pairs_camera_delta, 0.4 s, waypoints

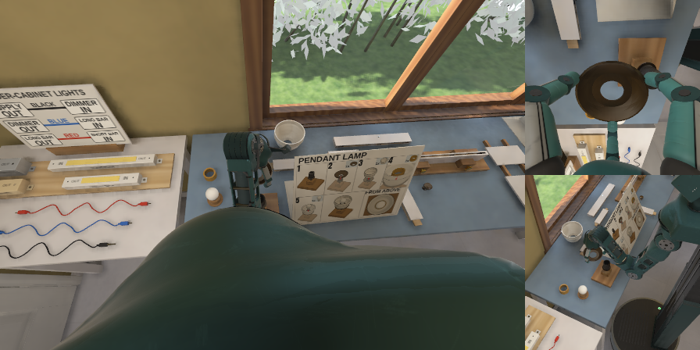R -21 -15 712, -1 46 89, -44 79 -42, 104, tips 0 -62 152, 52 30 152, -52 30 153. Base. Camera 1609, 0 -46 -89

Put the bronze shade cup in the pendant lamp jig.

position x=+2 y=+4 z=-6 rotation rx=+0.4 ry=-0.1 rz=+0.1 grip=-15 thumb thumb_x=+0 thumb_y=+4 thumb_z=+0 index index_x=-5 index_y=-3 index_z=+0 middle middle_x=+5 middle_y=-3 middle_z=+0 | base forward=-74 left=+0 turn_left=+0.0
